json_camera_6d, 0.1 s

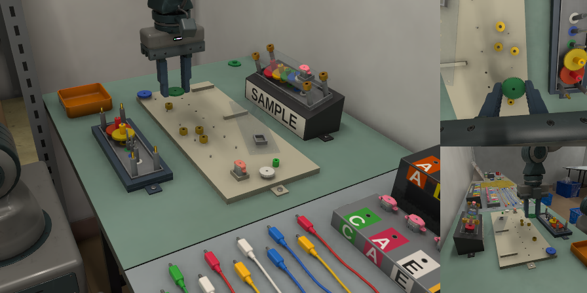R -89 -116 869, -1 85 53, -88 25 -41, 34. Camera 1275, 1 -85 -53
{"arm": {"position": [-0.089, -0.116, 0.869], "rotation": [0.482, 0.469, -0.740, -0.876, 0.249, -0.413], "gripper": 0.034}}

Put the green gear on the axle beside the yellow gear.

{"arm": {"position": [-0.126, -0.092, 0.830], "rotation": [0.483, 0.468, -0.740, -0.876, 0.244, -0.417], "gripper": 0.024}}
